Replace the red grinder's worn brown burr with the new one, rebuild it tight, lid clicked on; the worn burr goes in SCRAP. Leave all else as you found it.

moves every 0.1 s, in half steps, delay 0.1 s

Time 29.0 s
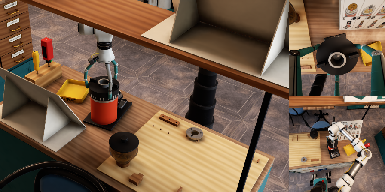C536 R470749601500600500442500581127t500431699i561536699m440536699e458683688

R501496503500346500500
R501496503500346500500
R502496501500348500500
R502496501500348500500
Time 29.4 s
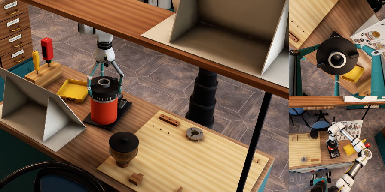C536 R470749601500600500403500522127t500431699i561536699m440536699e458682689

R502496501500346500500
R502496501500346500500e500498500
R502496501500346500500
R503496499500352500500
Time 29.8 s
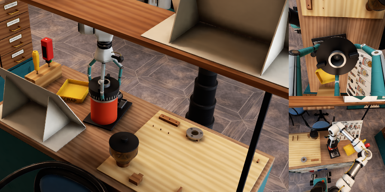C536 R470748601500600500423500436127t500431699i561536699m440536699e458682689

R503496499500374500500
R503496499502402501500
R503498499502438501500
Rt500541498i446469493
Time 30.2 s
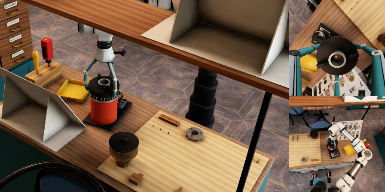C536 R470748601500600500472500404127t500431699i561536699m440536699e458682689

hold
R503498499500496500500
hold
hold
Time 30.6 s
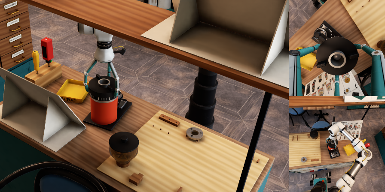C536 R470748601500600500478500402127t500432699i560536699m439536699e458682689

R503498499500502500500t500531499i459476497m542477497
R503498499500504500500t500510501i486492501m514492501
R503498499500506500500t500499500i501500500m499500500
R503496499502510501500t500499500i501501500m499500500
R504496500502526501500t500499500i501502500m498501500
